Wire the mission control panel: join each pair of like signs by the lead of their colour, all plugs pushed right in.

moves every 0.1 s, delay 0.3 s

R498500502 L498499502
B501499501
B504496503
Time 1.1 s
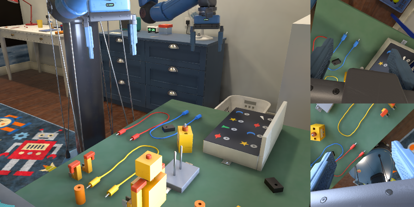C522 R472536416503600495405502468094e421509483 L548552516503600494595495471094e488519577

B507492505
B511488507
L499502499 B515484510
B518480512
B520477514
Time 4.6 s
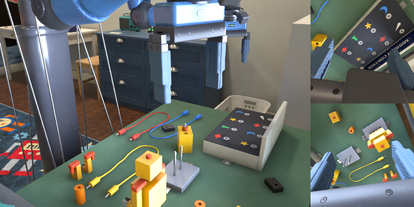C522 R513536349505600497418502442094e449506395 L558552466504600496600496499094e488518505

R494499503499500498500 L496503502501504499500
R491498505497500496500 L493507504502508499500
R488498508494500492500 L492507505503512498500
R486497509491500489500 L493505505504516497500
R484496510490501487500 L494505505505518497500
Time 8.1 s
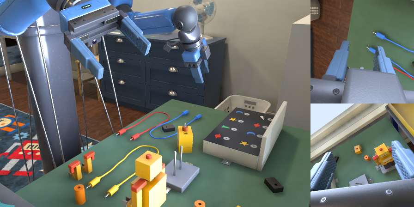C522 R486527366565557450428526436094e387516442 L540569481534587535450548428039e465520519

L495503504510515504500
L495503504510515505500
L495504504510515505500
L495504504511514505500
L495504504511514505500
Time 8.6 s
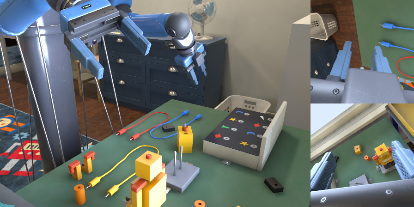C522 R486527366565557450428526436094e387516442 L537571483538583541428555457036e464520521

L495504503511514506500
L495504504511514506500
L496504504511514506500
L496503504511514506500
L495503503511514506500
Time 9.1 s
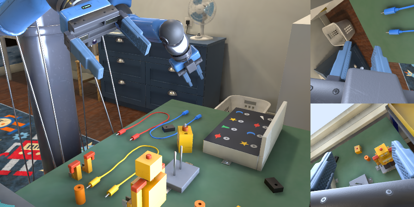C522 R486527366565558450428526436094e387516442 L534573485542578547415552491036e463520522

L495504504512514506500
L495504504512513507500
L495504504512512507500
L495504503512513507500
L495504504512513507500
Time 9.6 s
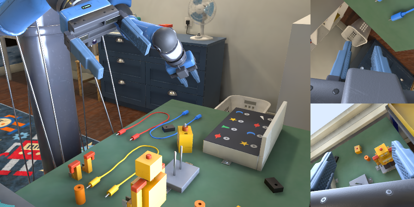C522 R486527366565557450428526436094e387516442 L532576487546572552411539525036e463520524

L496503504512512507500
L495503504512512508500
L495505504513512508500
L494506504512511507500
L493509505509508506500
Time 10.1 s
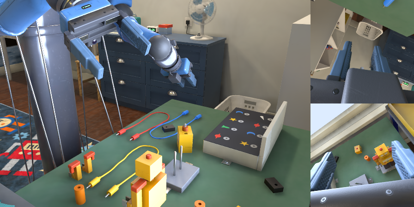C522 R486527366565557450428526436094e387516442 L529578489549566557417517553036e464520525

L492511507507506504500
L494510506
L497507503
L499504501
L500501500500500501500
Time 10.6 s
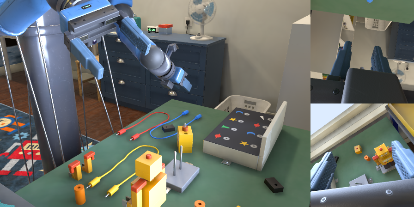C522 R486527366565558450428526436094e387516442 L525583492552561560425500566036e464520526

L500500500
hold
hold
R500505500e499505501 L500505500e500505500
R500513500e499513501 L500513500e500513500
R500520500e499519501 L500520500e500519500
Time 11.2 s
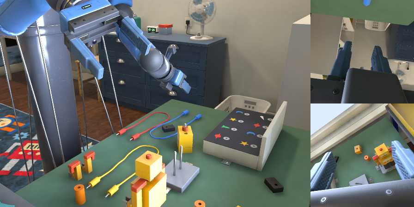C522 R486527366565558450428526436094e387516442 L525584493551562560425500566036e464520526

R500523500e499520501 L500522500e500521500
R500521500e499520501 L500521500e500520500
R500516500e500520500 L500516500e499519501
R500507500e501513500 L500508500e499512501
L500501500
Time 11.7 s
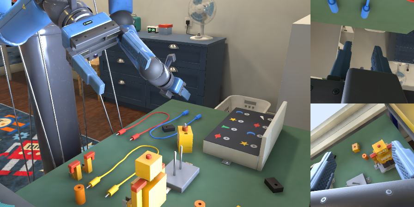C522 R486537366565557450428526436094e387525442 L525593493551562560424499566036e464529525

hold
hold
hold
L502507501
L504514503500500500488
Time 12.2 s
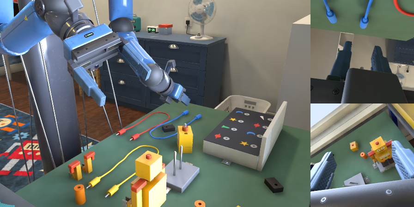C522 R486540366565557450428526436094e387528442 L525596493551562560425500566036e464532526

L505519504
L505520504499500499500
L504517503
L502513503
L502509502
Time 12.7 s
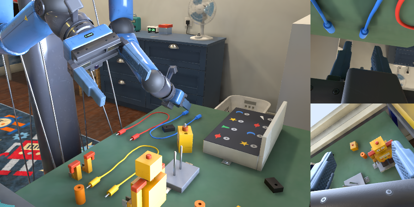C522 R486540366565558450428526436094e387528442 L527604494552561560424500565036e465532523

L501504501
L500501500
hold
L500500500500500500476
hold
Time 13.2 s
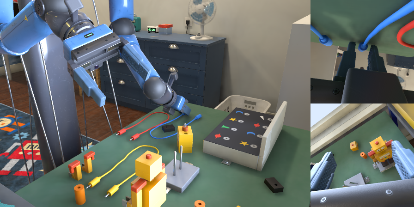C522 R486540366565557450428526436094e387528442 L528608495552562559424501566024e465532522

hold
hold
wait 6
L500492500
L501483500499500500500
L503472499495499500500
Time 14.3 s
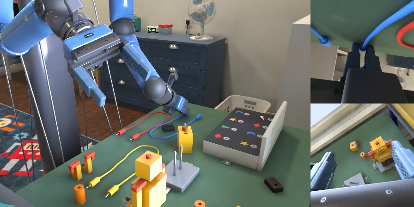C522 R486540366565557450428526436094e387528442 L528608495552562559424501566012e465532522

L504463497490497500500
L506463496486496500500
L507467496484496500500
L509470495483496501500
L510471494482495501500
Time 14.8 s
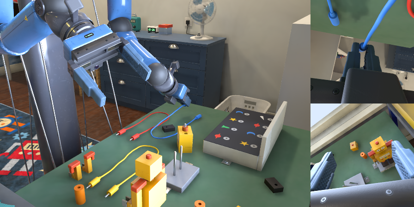C522 R486540366565557450428526436094e387528442 L530594494550568553423508563012e460531529

L512471494483495501500
L513472494483495502500
L514472493483494502500
L516473492483494502500
L519475491483494503500
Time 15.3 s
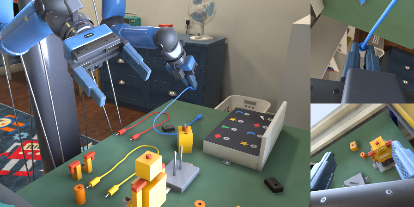C522 R486540366565557450428526436094e387528442 L535578491545584532417525550012e454530530

L521477490484494504500
L524481490484494504500
L527485489484494504500
L528490489484494505500
L530495488483494505500
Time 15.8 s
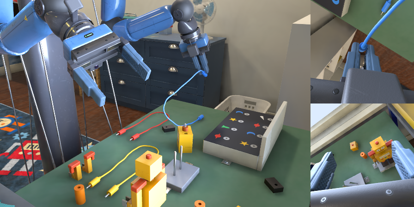C522 R486540366565557450428526436094e387528442 L545564486537593508411533530012e459532520

L530501488484493505500
L529505489484493506500
L528510489484494506500
L527515489484494506500
L524519490485494507500
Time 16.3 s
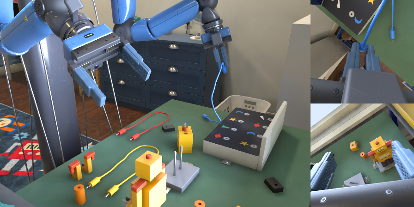C522 R486540366565557450428526436094e387528442 L562561480529594482405530508012e475533513

L520522491485494508500
L517525492485494508500
L514527493485494508500
L511531494486495508500
L508534495488495507500
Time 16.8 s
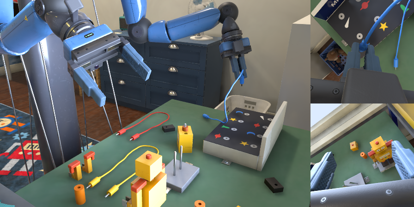C522 R486540366565558450428526436094e387528442 L575571474519588457402516490012e487531512

L505530497492497505500
L502523499497499502500
L500515500
R499500500 L499509500500500500500
hold
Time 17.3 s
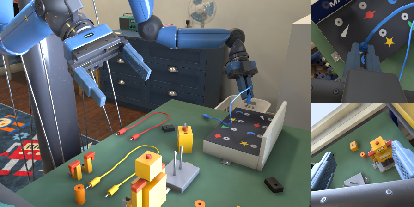C522 R486540366565558450428526436094e387528442 L580588472512579440402500480012e494529513

L500501500
hold
hold
hold
L500500501
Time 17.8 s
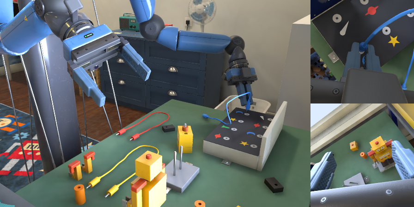C522 R486540366565557450428526436094e387528442 L580592472512579440402500480012e495529513

L500502501
L500504501
L500505501
L500505500
L500505500
L500505500
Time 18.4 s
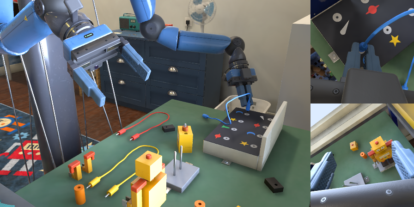C522 R486540366565557450428526436094e387528442 L580593472512579440402500480012e495529513

L500507500
L500509500
L500509500
L500509500
L500511500
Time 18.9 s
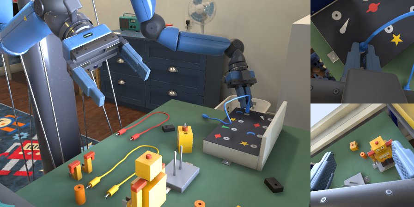C522 R486540366565557450428526436094e387528442 L580595472513578439402501480012e496529513

L500513501
hold
hold
L500509500
hold
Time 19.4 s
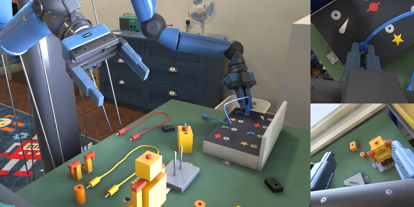C522 R485540366565557450428526436094e387528442 L580596472513577438402501480012e497528513

hold
L500504500501500500518
L500502500
L500501500
L500500501
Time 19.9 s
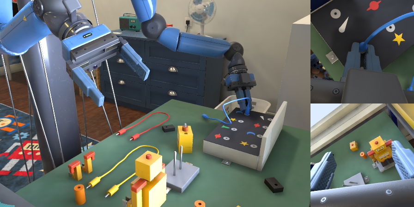C522 R485540366565557450428526436094e387528442 L580597472513578438402501480012e497529513

L499494503
L498485506500500500500
L495474510498502500500
L492464513498504500500
L487463512501507500500
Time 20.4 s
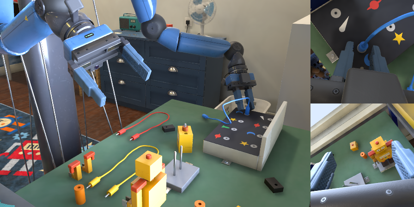C522 R486540366565558450428526436094e387528442 L580595473513578439402500480030e495529513

L481469509506510500500
L478480505512507500500
L477490501516502501500
L478497499517498502500
L481500499517496502500
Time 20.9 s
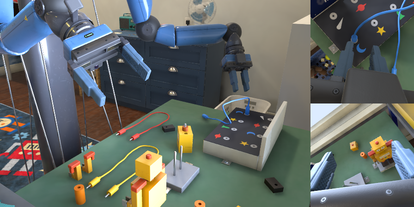C522 R486540366565557450428526436094e387528442 L573578479506581442400502492030e488531514

L483501501516495502500
L484503501516495502500
L485504501516494503500
L485505502517494503500
L486506502517495503500
